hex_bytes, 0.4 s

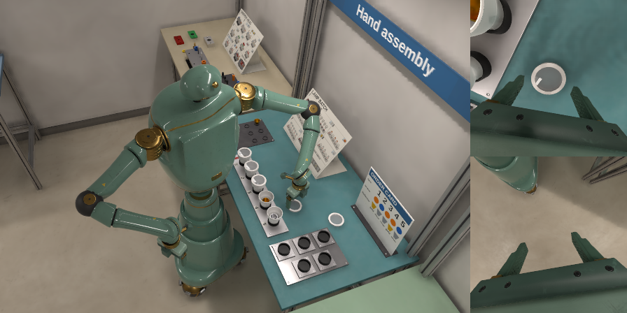R -222 1393 740, -1 100 1, 84 1 -55, 85. L 316 1499 1100, 0 100 0, 76 0 65, 91. Base. Camera 1547, 1 73 68, 100 -2 0

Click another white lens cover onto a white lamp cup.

8008008008008008003A68048048197F77F37FC2CA800800800
